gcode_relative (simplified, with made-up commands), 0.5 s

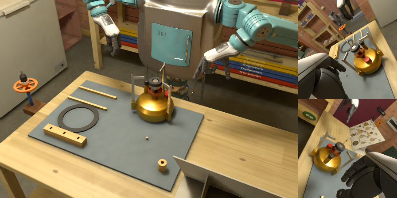R 419 -135 227, 0 0 -100, 47 88 0, 17, tips 15 31 125, 21 63 126, 5 63 125. L 421 265 227, 0 0 -100, -47 88 0, 72, tips 15 12 123, 15 -105 124, 6 -44 74. Base. Camera 1253 412 792, -70 -33 -64, -43 90 1

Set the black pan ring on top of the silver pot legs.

T1 G91 G1 X0.0 Y0.0 Z0.0 A0.0 B0.0 C0.0 S71.0
T1 M100 (thumb) 0.8 -40.3 -2.4
T1 M100 (index) -5.0 39.5 -2.3
T1 M100 (middle) 1.9 -17.9 -45.9
T2 G91 G1 X0.0 Y0.0 Z0.0 A0.0 B0.0 C0.0 S71.7
